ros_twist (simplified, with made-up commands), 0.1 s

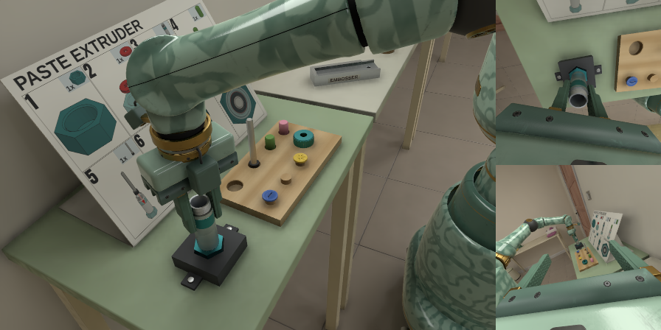R 400 -96 328, 36 93 -7, 92 -37 -16, 110. L 539 541 90, 1 -1 -100, -54 -84 0, 31. Base. Camera 316 859 478, 32 -71 -63, -94 -34 -9

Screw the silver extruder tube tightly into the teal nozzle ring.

right_twist: {linear: {x: 0.000, y: 0.000, z: 0.000}, angular: {x: 0.00, y: 0.00, z: 0.00}}
right_gripper: {position: 0.110}
left_twist: {linear: {x: 0.003, y: 0.000, z: 0.000}, angular: {x: 0.04, y: -0.03, z: -1.07}}
left_gripper: {position: 0.021}
cmd_vel: {linear: {x: 0.000, y: 0.000}, angular: {z: 0.00}}
